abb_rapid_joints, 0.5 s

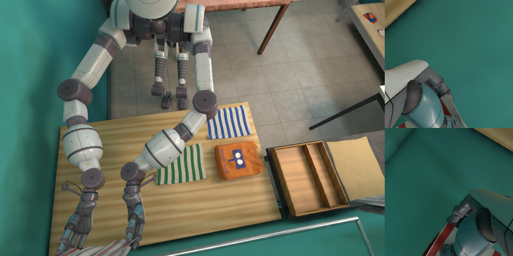R joints 122 23 -84 55 -22 -27 -76, 1189 -164 1112, 70 7 71, 70 6 -71, 23, tips 21 35 153, 30 78 155, 6 80 154. L joints 128 13 -99 59 -9 -56 -76, 1141 51 1107, 70 11 71, -70 -11 71, 24, tips 21 -36 153, 30 -81 154, 6 -80 155. Torso joints 267. Base. Camera 955 229 1814, -33 0 -94, -8 100 3
T_ROB_R: MoveAbsJ [121.8,23.0,-84.1,54.7,-22.5,-27.0,-75.9], vmax, fine, tool0;
T_ROB_R: g_MoveTo 22.7;
T_ROB_R: Set_thumb [21.2,35.5,153.1];
T_ROB_R: Set_index [29.8,77.5,155.0];
T_ROB_R: Set_middle [6.1,79.6,154.4];
T_ROB_L: MoveAbsJ [128.2,12.6,-98.9,58.8,-8.7,-56.5,-76.5], vmax, fine, tool0;
T_ROB_L: g_MoveTo 24.1;
T_ROB_L: Set_thumb [21.4,-35.9,153.2];
T_ROB_L: Set_index [29.7,-81.2,154.5];
T_ROB_L: Set_middle [6.0,-79.6,154.6];
Set_torso [266.6];
Set_base [0.0,0.0,0.0];

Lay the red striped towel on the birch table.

T_ROB_R: MoveAbsJ [121.6,22.8,-83.8,54.5,-23.2,-26.9,-75.5], vmax, fine, tool0;
T_ROB_R: g_MoveTo 5.6;
T_ROB_R: Set_thumb [21.3,42.8,153.1];
T_ROB_R: Set_index [29.8,65.1,154.1];
T_ROB_R: Set_middle [6.1,70.0,154.5];
T_ROB_L: MoveAbsJ [128.7,12.5,-100.4,58.6,-8.1,-56.6,-75.3], vmax, fine, tool0;
T_ROB_L: g_MoveTo 8.2;
T_ROB_L: Set_thumb [21.6,-43.5,153.2];
T_ROB_L: Set_index [29.7,-71.8,154.5];
T_ROB_L: Set_middle [6.0,-70.0,154.6];
Set_torso [265.2];
